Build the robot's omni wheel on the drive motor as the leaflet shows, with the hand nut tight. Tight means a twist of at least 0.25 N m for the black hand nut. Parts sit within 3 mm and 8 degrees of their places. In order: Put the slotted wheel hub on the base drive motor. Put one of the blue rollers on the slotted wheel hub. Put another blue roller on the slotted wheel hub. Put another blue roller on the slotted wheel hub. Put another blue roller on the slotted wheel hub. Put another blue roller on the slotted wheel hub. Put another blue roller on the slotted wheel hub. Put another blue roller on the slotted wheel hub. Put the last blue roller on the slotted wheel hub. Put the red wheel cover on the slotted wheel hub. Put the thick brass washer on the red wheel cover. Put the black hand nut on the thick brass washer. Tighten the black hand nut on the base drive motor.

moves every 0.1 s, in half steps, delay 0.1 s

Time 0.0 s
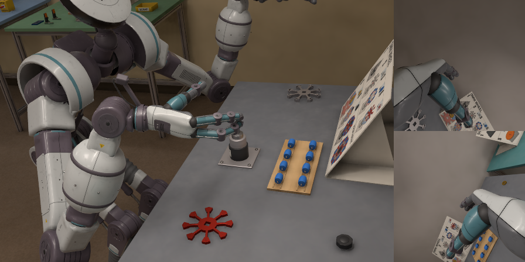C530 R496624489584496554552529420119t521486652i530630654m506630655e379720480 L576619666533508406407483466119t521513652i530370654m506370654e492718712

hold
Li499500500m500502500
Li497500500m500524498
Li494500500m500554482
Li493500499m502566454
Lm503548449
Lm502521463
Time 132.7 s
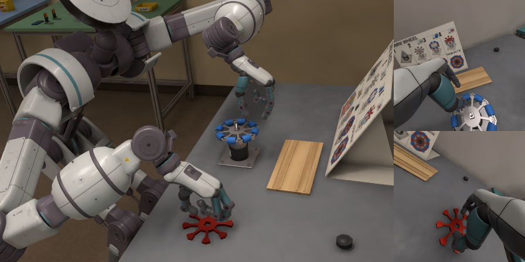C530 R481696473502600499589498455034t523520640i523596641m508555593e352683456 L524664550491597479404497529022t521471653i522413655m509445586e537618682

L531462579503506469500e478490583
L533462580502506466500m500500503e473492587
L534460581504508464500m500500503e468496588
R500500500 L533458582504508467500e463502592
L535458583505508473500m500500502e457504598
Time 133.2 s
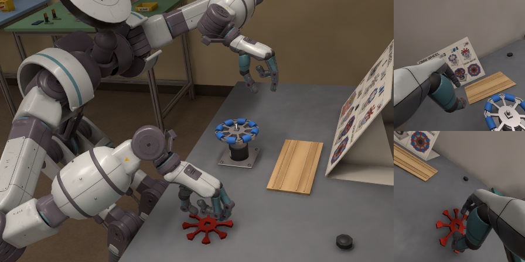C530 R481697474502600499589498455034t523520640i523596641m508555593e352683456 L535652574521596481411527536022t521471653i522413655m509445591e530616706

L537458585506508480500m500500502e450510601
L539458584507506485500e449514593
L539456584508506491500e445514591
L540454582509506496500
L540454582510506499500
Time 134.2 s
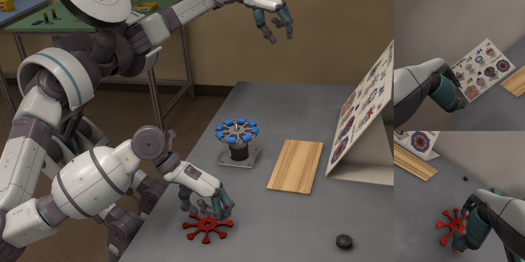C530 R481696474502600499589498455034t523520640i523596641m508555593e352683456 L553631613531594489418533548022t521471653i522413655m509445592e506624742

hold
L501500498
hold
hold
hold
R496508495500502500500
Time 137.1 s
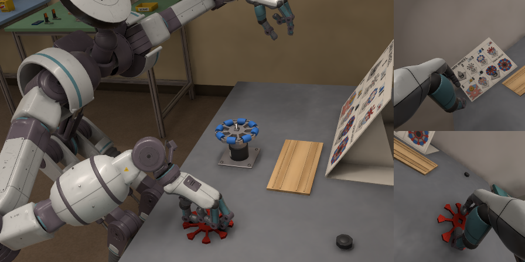C530 R480704473502600499589497454024t524527634i525589635m509555585e348684458 L554631614531595490418532548022t521471653i522413655m509445592e506624742

hold
R500496500t500505499i501495499
R500496500t500505498m500500499
R500494500t500506498i501494498
hold
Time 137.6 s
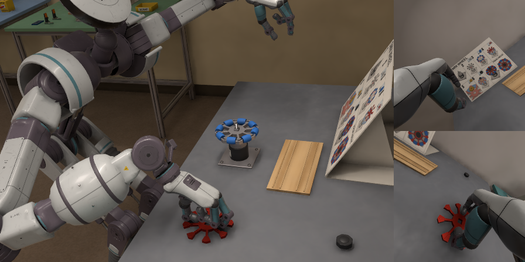C530 R480703472502600499589497454024t524527634i525589636m509555586e349684458 L554631614531595490418532548022t521471653i522413655m509445592e506624742

R500496500t501507498i501492498m500500498
R500494500
R500492500t500509497i501491497m500500498
R500488500
R500482500t500510497i501490496m500500498
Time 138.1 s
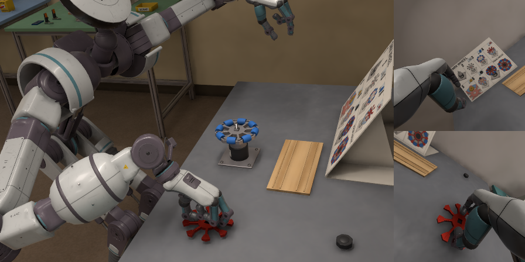C530 R480701472502600499589497454024t524527634i525589636m509555583e349684457 L554631614531595490418532548022t521471653i522413655m509445592e506624742

R500478500
R500476500t501511497i502489496m500501498
R502476501
R502484501t501512496i502488495m500501498
hold
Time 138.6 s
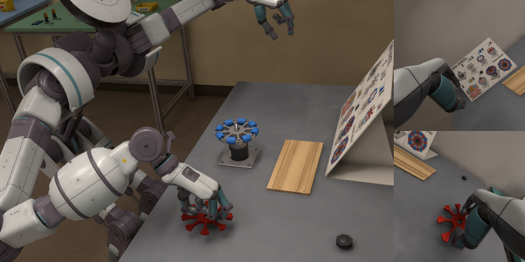C530 R480696473503600499589497454024t524527634i525589636m509556581e351683456 L554631614531595490418532548022t521471653i522413655m509445592e506624742

hold
hold
hold
Re497482493
Re490460486
Re486448484
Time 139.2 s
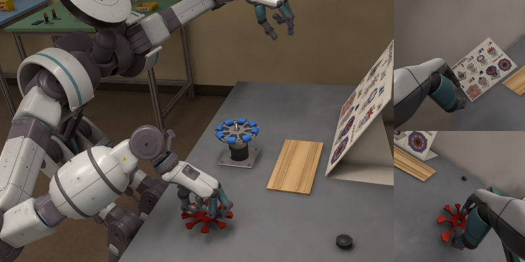C530 R480696473502600499589498454024t524527634i525589636m509556580e350679455 L554631614531595490418532548022t521471653i522413655m509445592e506624742

R500498500500500500500e488448485
Re490452486
Re489454488
Re492456490
R498498499e489458491
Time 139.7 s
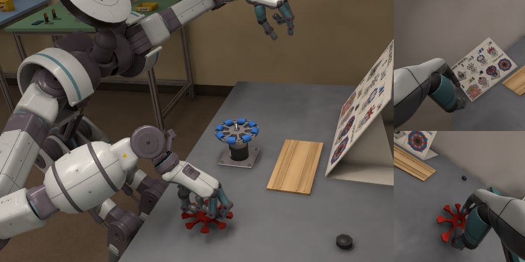C530 R480696473502600499589498454024t524527634i525589636m509556580e348666452 L554631614531595490418532548022t521471653i522413655m509445592e506624742

Re491460492
Re494462494
Re496464495
Re496466495
Re498468496
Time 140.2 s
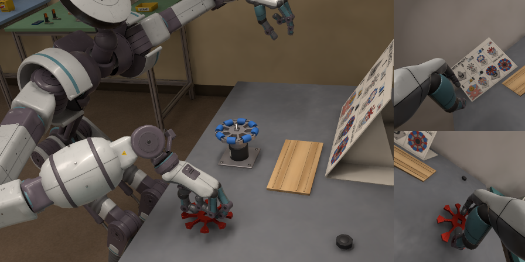C530 R480696473502600499588498453024t524527634i525589636m509556580e347657450 L554631614531595490418532548022t521471653i522413655m509445592e506624742

Re493470496
Re499468497
hold
hold
hold
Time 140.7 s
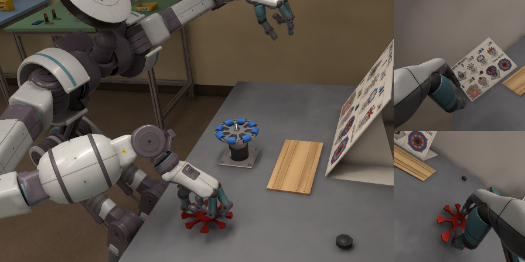C530 R480696473502600499588498453024t524527634i525589636m509556580e346651449 L554631614531595490418532548022t521471653i522413655m509445592e506624742

hold
R503482514498498496500e501492498
R507462533495498490500e504488498
R514442553490496482500
R519434567488496478500
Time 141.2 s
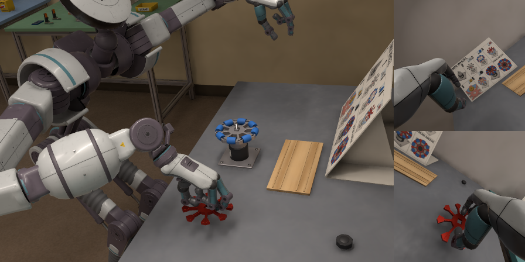C530 R482689479509599495589490455024t524527634i525589636m509556580e347649449 L554631614531595490418532548022t521471653i522413655m509445592e506624742

R523436576486496477500
R526442583488496478500
R529450589491494480500e565508494
R531458593495494485500e580508494
R533466594498494492500e599510496
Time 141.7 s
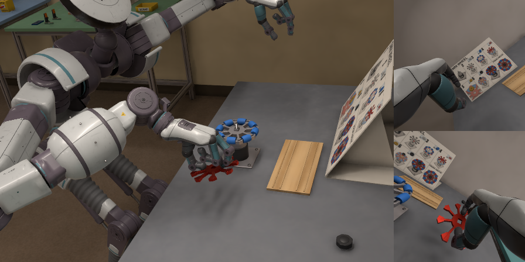C530 R490674500528595487587469461025t525527634i525589636m509556580e362651447 L554631614531595490418532548022t521471653i522413655m509445592e506624742

R535470595503494499500e613510500
R536476596506494509500e628502507
R537480594510494514500e631494514
R539484596512492519500e634490523
R539486596514492523500e633488529
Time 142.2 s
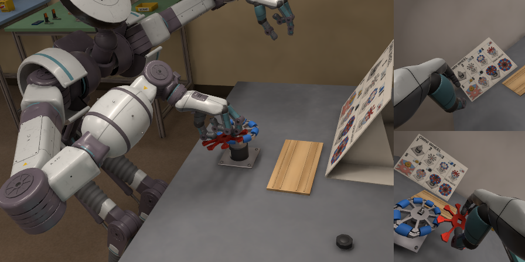C530 R499668526521598495591478464025t525527634i525589636m509556580e395652450 L554631614531595490418532548022t521471653i522413655m509445592e506624742

R539488596516494524500e629488536
R538496590514496523500e616492540
R529508570509498515500e586500536
R518520549505498508500e554508527
R507516523
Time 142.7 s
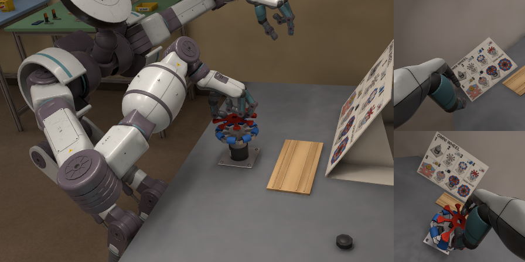C530 R507670548504600505594498466025t525527634i525589636m509556580e421651460 L554631614531595490418532548022t521471653i522413655m509445592e506624742

R501504506
hold
hold
hold
hold
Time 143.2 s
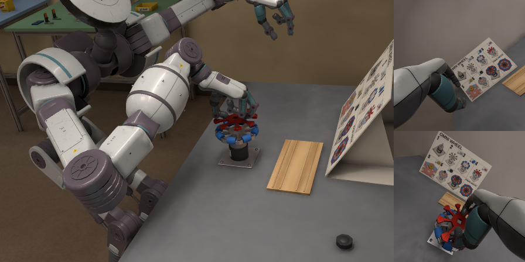C530 R507670548505600505594497466025t525527634i525589636m509556580e422651460 L554631614531595490418532548022t521471653i522413655m509445592e506624742

R500500500
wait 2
R499504497
R499510494503502499500
R499516497
R498520499
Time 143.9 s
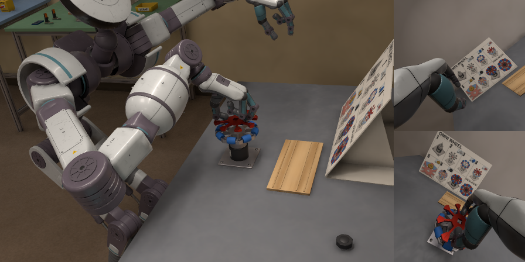C530 R507672548505600507594497466025t525527634i525589636m509556580e421653460 L554631614531595490418532548022t521471653i522413655m509445592e506624742

R500520500
R500518500
R500512500
R500508500
R500506500500504500500
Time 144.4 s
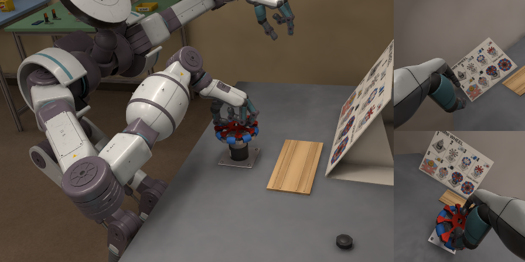C530 R507676548505600506594497466025t525527634i525589636m509556580e420656460 L554631614531595490418532548022t521471653i522413655m509445592e506624742

R500506500500510500500
R500504500500518500500
R499502502500520500500
R499502502500500500500e502494501
R500502500500476500500e474496486
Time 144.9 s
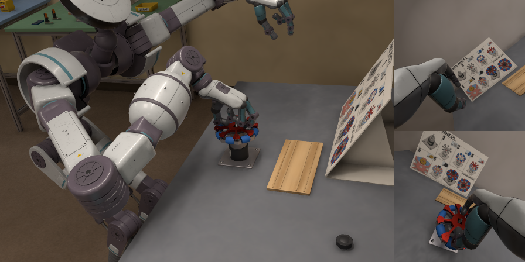C530 R507677548506600506590497457025t525527634i525589635m509556580e422656461 L554631614531595490418532548022t521471653i522413655m509445592e506624742

R502504497500464500500
R502504497500466500500
R501504498500490500500
R500506500500516500500 L502502501
R499506502500518500500
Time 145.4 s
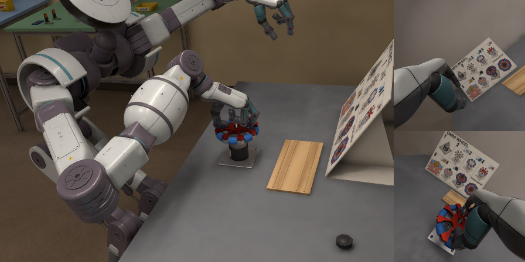C530 R507677547505600507595497470025t525527634i525589635m509556580e418656459 L554631614531595490418532548022t521471653i522413655m509445592e506624742

R499506502500510500500
R499504502
hold
hold
hold
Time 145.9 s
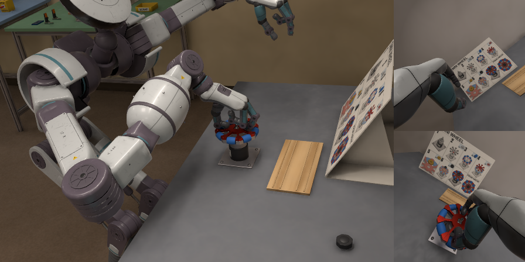C530 R507678548505600506594497465025t525527634i525589635m509556580e419657460 L554631614531595490418532548022t521471653i522413655m509445592e506624742

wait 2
Rt500509498i502490497m500500499
Rt500503499i501497499
Rt500499500i500501500m500500501
Rm500500501
Rt500498500i499501500
Rt500498500i499502500
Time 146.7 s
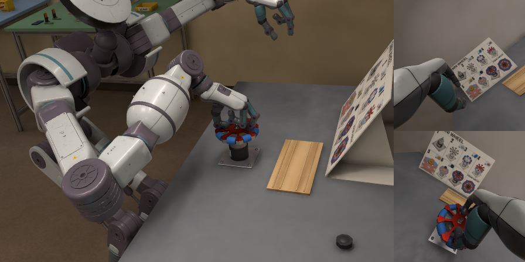C530 R507678548505600506594497466026t525526634i525590635m509556580e419657460 L554631614531595490418532548022t521471653i522413655m509445592e506624742

Rt500496501i499504501
Rt500496503i499504503m500499502
Rm500499506
Rt499498502m500499509
R500498500t498499501
R500490500
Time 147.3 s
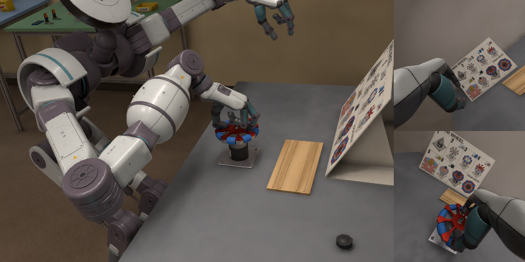C530 R507678548505600506594498466032t524522637i524595638m509554587e419657460 L554631614531595490418532548022t521471653i522413655m509445592e506624742

R500482496t500502496i501498497m500500505
R503474473t501505496i501495496m500500504
R506472449498502496500t501505497i501495497e462478478
R509480423494502491500t500501500i500499500
R509494404489502488500t501504499i501496499m500500497
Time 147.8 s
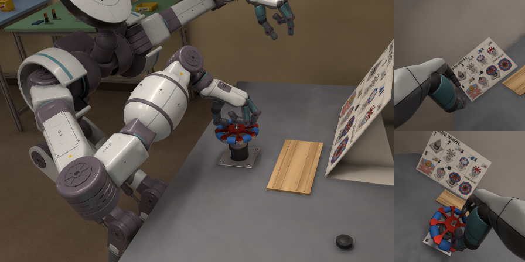C530 R508673540507600505594495465025t524526633i525590635m509555593e413653456 L554631614531595490418532548022t521471653i522413655m509445592e506624742

R510504395486502484500t500499500i500499500m500499500
R510510395487502483500t500501500m500500501
R508516397486502481500e410508478
R510518398485502483500e415506482
R510520398486502484500e420508488
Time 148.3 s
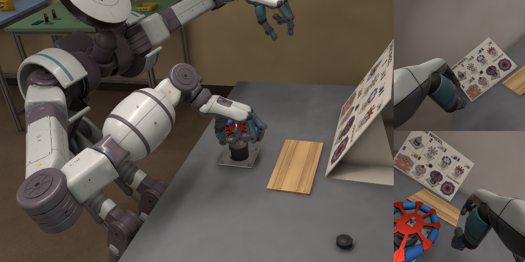C530 R511675510522597491591476465024t524527634i525589635m509555593e390655450 L554631614531595490418532548022t521471653i522413655m509445592e506624742

R510522398488502485500e427508492
R510524398489502488500e429510493
R511524396492502490500e438506497
R512522394494504494500e450500497
R514522395
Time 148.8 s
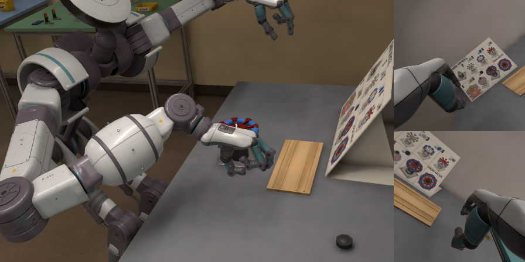C530 R515680481530594483587466466024t524527634i525589635m509555593e373656448 L554631614531595490418532548022t521471653i522413655m509445592e505624742

R516524396501502503500
R514524395503500507500
R514522395504500509500
R515522394507502511500e506490499
R517522395509502513500e515486498
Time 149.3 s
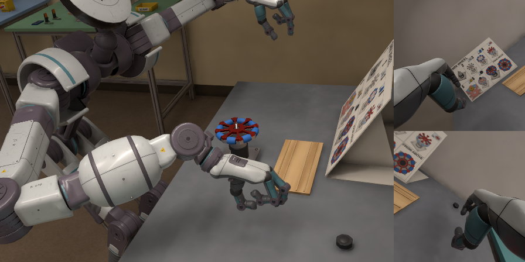C530 R518686453523596485589473464024t524527634i525589635m509555593e370655448 L554631614531595490418532548022t521471653i522413655m509445592e506624742

R518520393509500515500
R516520392511500516500
R516522392511502516500
R517526395511502516500
R515528401509500515500
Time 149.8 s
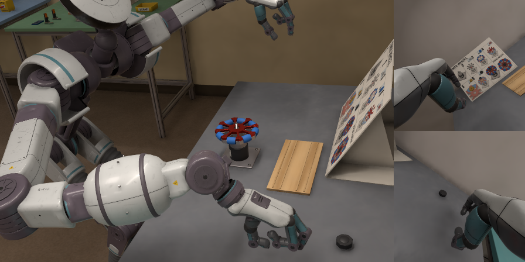C530 R522692428509599495592489462024t524527634i525589635m509555593e381654448 L554631614531595490418532548022t521471653i522413655m509445592e506624742

R511530422505500510500e543498506
R508530446501502506500
R504520472
hold
R498500499
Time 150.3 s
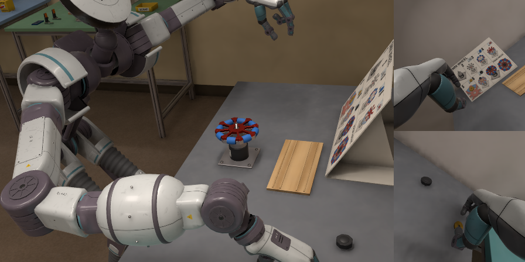C530 R524699413502600500592498462024t524527634i525589635m509555593e388654449 L554631614531595490418532548022t521471653i522413655m509445592e506624742

hold
hold
hold
R498508496
R494514491
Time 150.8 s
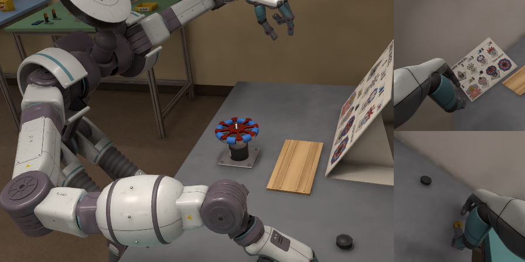C530 R524700412503600499592497462024t524527634i525589635m509555593e388655449 L554631614531595490418532548022t521471653i522413655m509445592e506624742

R495522492
R498522496
R499520502
R499514502
R500508500
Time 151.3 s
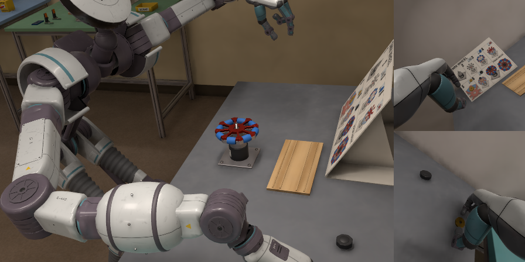C530 R523704412503600499592497461024t524527633i525589635m509555593e387657449 L554631614531595490418532548022t521471653i522413655m509445592e506624742

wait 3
Rt500503500i500497500
Rt500505500i500495500
hold
Ri500495500
Rt500502500i500495500
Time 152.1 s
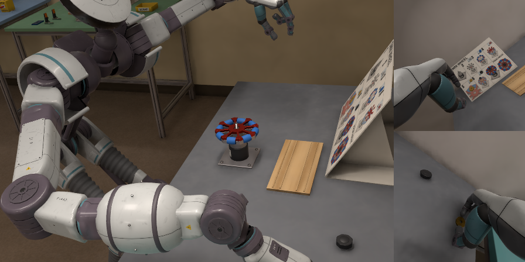C530 R523704412503600499592497461017t524532633i526584635m509555593e387657449 L554631614531595490418532548022t521471653i522413655m509445592e506624742

Rt500502500
Rt500503500i500496500
Rt500499500i500500501
Rt500502499i500497499m500500498
Rm500500497
Rt500503499i500496499m500500496
R500498500500498500500t500503499
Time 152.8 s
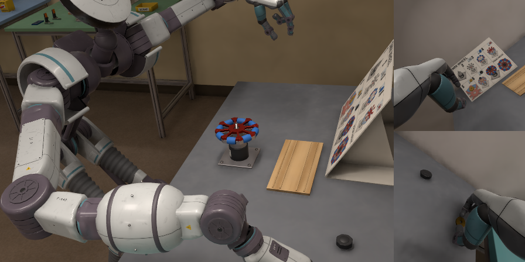C530 R523704412503600499592497461013t524534633i526580635m509555590e387657449 L554631614531595490418532548022t521471653i522413655m509445592e506624742

R500494500i501495499m500500497
R501490498t500504498i501494498
R503484499t500505498i501493497m500500498
R502482501
R499484502t500507498i501492497m500500498
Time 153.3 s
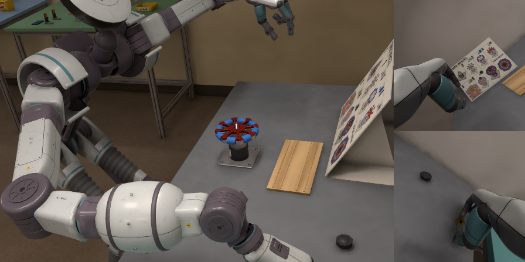C530 R523701412503600499593497462012t524534634i526580636m509555587e387656449 L554631614531595490418532548022t521471653i522413655m509445592e506624742

Rt501507497m500500496
hold
Rm500500496
Rm500500496
R499496513
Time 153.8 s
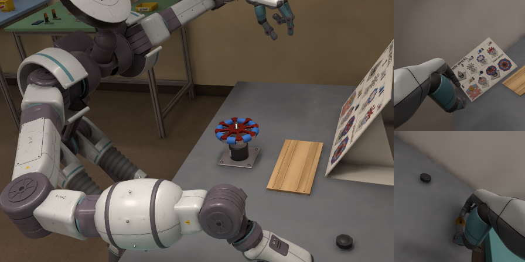C530 R523700412503600499593497462012t524534634i526580636m509555581e387656449 L554631614531595490418532548022t521471653i522413655m509445592e506624742

R495490537497498498500m500501497
R491484567493496493500e459494493
R489480592490496486500e448496493
R486476605488494485500e447498495
R486476609488492485500t501509497i502490496e450500497
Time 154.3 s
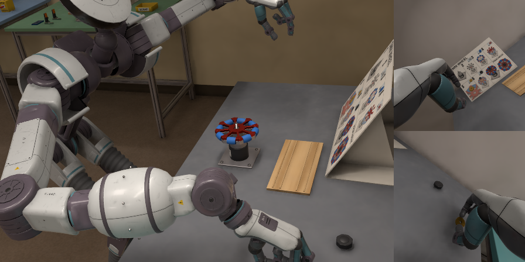C530 R521695433512599490593485466013t524534634i526580636m509556579e377655448 L554631614531595490418532548022t521471653i522413655m509445592e505624742

R486474609489492484500t500510496i502489495e456502498
R486474609491492485500t501511495i503488494e465502499
R484476608491492487500t501513495i502486494e474504500
R487474607491490487500t501514494i502485492e481504500
R488474606495490490500e488504500
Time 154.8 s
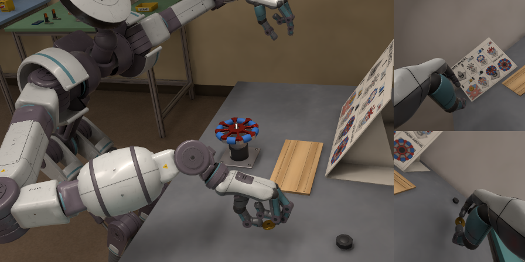C530 R517688461527595482592470476013t524534634i526579636m509556579e368656448 L554631614531595490418532548022t521471653i522413655m509445592e506624742

R486474605495490492500e500502500
R488474606498490496500i503485493e512500500
R488474606500490500500e522498499
R490472605503490502500e529498499
R492472603506488506500e544492502
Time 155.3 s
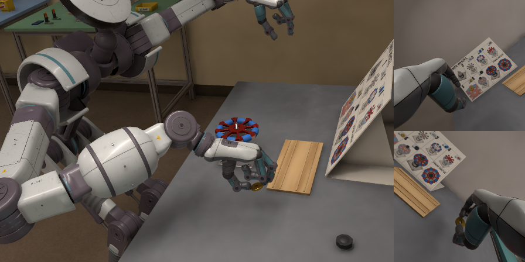C530 R514682487530594483593467483013t524534634i526579636m509556579e372656448 L554631614531595490418532548022t521471653i522413655m509445592e506624742

R492470603505488510500
R490472602508490514500
R492470603508490517500
R493472604508490517500e579480510
R493472604509490520500e585476511
